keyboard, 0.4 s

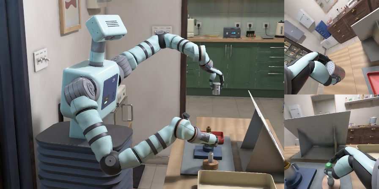R 280 616 1600, 27 64 72, 94 1 -35, 7, tips 12 25 104, 14 52 105, 5 38 53. L 365 475 2014, 0 100 0, -91 0 -42, 28, tips 13 -19 105, 18 -60 105, 3 -58 105. Camera 729, 0 24 97, 100 1 0

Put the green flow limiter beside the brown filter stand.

R> a1 f16 w2 j1 x7 L> x15
